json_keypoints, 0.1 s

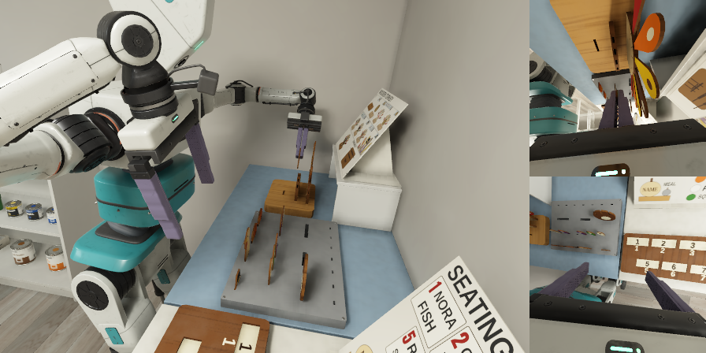R 314 -294 280, 17 26 -95, 3 -97 -26, 128. L 420 372 170, 4 -71 -70, 100 6 0, 3. Base. Camera 529 -724 531, -19 90 -39, 97 24 7
{"right": {"points": [293.5, -324.9, 394.6, 311.9, -222.7, 299.2, 315.7, -365.7, 261.5]}, "left": {"points": [414.8, 457.7, 253.6, 431.6, 372.9, 169.6, 408.4, 371.4, 169.6]}, "base": [0.0, 0.0, 0.000]}

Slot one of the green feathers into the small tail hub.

{"right": {"points": [293.5, -324.9, 394.5, 311.9, -222.8, 299.0, 315.7, -365.8, 261.4]}, "left": {"points": [414.1, 510.2, 234.0, 429.8, 423.8, 151.6, 409.7, 422.5, 151.5]}, "base": [0.0, -0.1, 0.000]}
